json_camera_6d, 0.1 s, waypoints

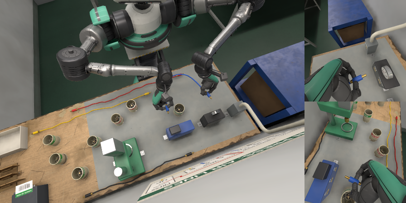R 79 32 716, 59 51 63, -81 36 47, 0, tips 18 36 106, 18 57 108, 7 45 63, -10 43 55, -22 42 51. L 272 -34 725, -9 76 64, -84 29 -47, 0, tips 18 -35 106, 19 -57 107, 6 -45 63, -10 -42 56, -22 -41 51. Base. Camera 1609, -8 -39 -92
{"right": {"position": [0.079, 0.032, 0.716], "rotation": [-0.011, 0.781, -0.625, -0.807, 0.362, 0.466], "gripper": 0.000, "thumb": [0.018, 0.036, 0.106], "index": [0.018, 0.057, 0.108], "middle": [0.007, 0.045, 0.063], "ring": [-0.010, 0.043, 0.055], "little": [-0.022, 0.042, 0.051]}, "left": {"position": [0.272, -0.034, 0.725], "rotation": [0.540, 0.577, -0.612, -0.836, 0.287, -0.468], "gripper": 0.000, "thumb": [0.018, -0.035, 0.106], "index": [0.019, -0.057, 0.107], "middle": [0.006, -0.045, 0.063], "ring": [-0.010, -0.042, 0.056], "little": [-0.022, -0.041, 0.051]}, "base": [0.000, 0.000, 0.000]}

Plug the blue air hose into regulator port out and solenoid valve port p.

{"right": {"position": [0.120, 0.079, 0.781], "rotation": [0.121, 0.767, -0.631, -0.757, 0.482, 0.441], "gripper": 0.000, "thumb": [0.022, 0.060, 0.089], "index": [0.025, 0.033, 0.089], "middle": [0.007, 0.045, 0.063], "ring": [-0.010, 0.044, 0.055], "little": [-0.022, 0.042, 0.051]}, "left": {"position": [0.263, 0.032, 0.790], "rotation": [0.420, 0.645, -0.638, -0.890, 0.155, -0.429], "gripper": 0.000, "thumb": [0.021, -0.059, 0.090], "index": [0.024, -0.034, 0.090], "middle": [0.006, -0.045, 0.063], "ring": [-0.010, -0.043, 0.056], "little": [-0.021, -0.041, 0.052]}, "base": [0.000, 0.000, 0.000]}
